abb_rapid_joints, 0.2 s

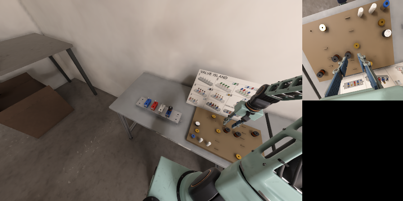R joints 34 34 15 106 -12 42 -7, 473 -181 98, 0 1 -100, 9 100 1, 40. Torso joints 436. Base. Head 24 50. Camera -9 165 694, 59 26 -77, 40 -92 0
MoveAbsJ [34.2,33.9,15.1,106.0,-12.2,41.9,-7.2], vmax, fine, tool0;
g_MoveTo 39.6;
Set_torso [436.0];
Set_base [0.0,0.0,0.0];
Set_head [23.7,50.1];

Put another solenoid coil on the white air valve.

MoveAbsJ [35.3,36.5,14.1,105.0,-13.1,40.0,-8.6], vmax, fine, tool0;
Set_base [-0.1,-0.2,0.0];
